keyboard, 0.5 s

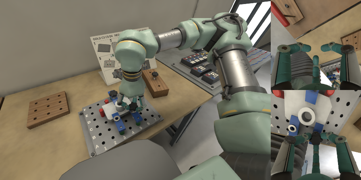R -8 356 285, 1 100 0, 95 -1 31, 30, tips 0 -22 146, 20 12 146, -20 13 146. L -513 256 53, 0 100 0, -54 0 84, 30, tips 0 23 133, 20 -12 132, -20 -12 132. Base. Head -22 43. Camera 470, 0 68 73, 100 0 0

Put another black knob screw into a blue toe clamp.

R> i1 e55 x15 thumb 0 -1 0
